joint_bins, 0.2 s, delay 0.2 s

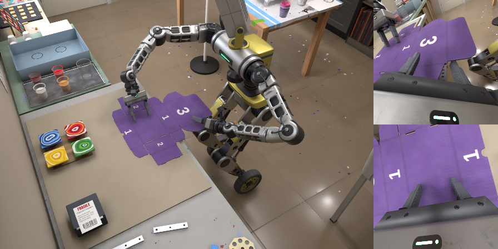R joints 94 24 -113 63 -42 56 -70, 561 -56 27, -1 58 -82, 100 2 0, 70. L joints 51 77 -94 132 -20 11 -149, 302 98 16, 26 -90 -35, -82 -2 -57, 75. Torso joints 316. Base. Camera 909 1089 1196, -32 -61 -72, -88 47 0

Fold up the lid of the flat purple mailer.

128 128 128 128 128 128 128 162 175 134 108 133 137 140 148 139 128 128 128 128
